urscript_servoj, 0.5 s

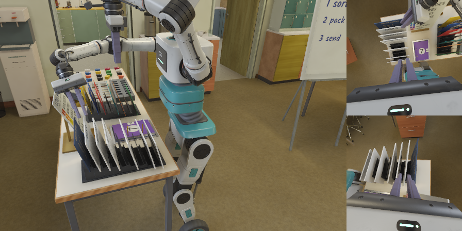R joints 96 -8 -100 34 -43 80 -52, 528 141 1038, -25 53 -81, 96 6 -25, 18. L joints 150 31 -111 94 -40 101 -118, 361 146 1267, 0 1 -100, 6 -100 -1, 14. Torso joints 399. Base. Camera 425 1107 1540, -26 -83 -49, -96 29 3
servoj([1.6688, -0.1369, -1.7422, 0.5896, -0.7525, 1.3905, -0.9050]) # right
rq_move(218) # right
servoj([2.6104, 0.5457, -1.9359, 1.6482, -0.7047, 1.7548, -2.0648]) # left
rq_move(228) # left
set_torso([0.399])
set_base([0.000, 0.000, 0.0000])

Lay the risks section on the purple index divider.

servoj([1.6069, -0.1031, -1.7644, 0.6754, -0.7874, 1.2943, -0.9049]) # right
set_base([0.000, 0.000, -0.0001])
